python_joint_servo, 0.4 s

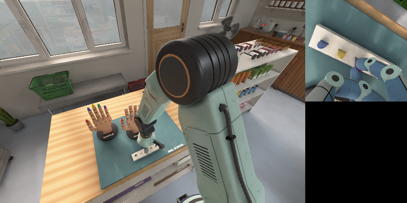R joints -9 21 129 -3 22 -79, 350 59 54, 0 0 -100, -1 100 0, 13, tips 0 27 98, 8 4 147, -7 4 147. Torso joints 276. Base. Camera 47 173 712, 66 -32 -68, -44 -90 0
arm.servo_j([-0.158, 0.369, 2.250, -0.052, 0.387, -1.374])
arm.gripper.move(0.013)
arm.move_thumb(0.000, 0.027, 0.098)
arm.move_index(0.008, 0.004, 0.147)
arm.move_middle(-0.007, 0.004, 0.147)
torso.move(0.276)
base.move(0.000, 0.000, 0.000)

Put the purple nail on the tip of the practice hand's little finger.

arm.servo_j([-0.127, 0.210, 2.189, -0.027, 0.607, -1.431])
arm.gripper.move(0.010)
arm.move_thumb(0.000, 0.027, 0.099)
arm.move_index(0.005, 0.004, 0.146)
arm.move_middle(-0.004, 0.005, 0.146)
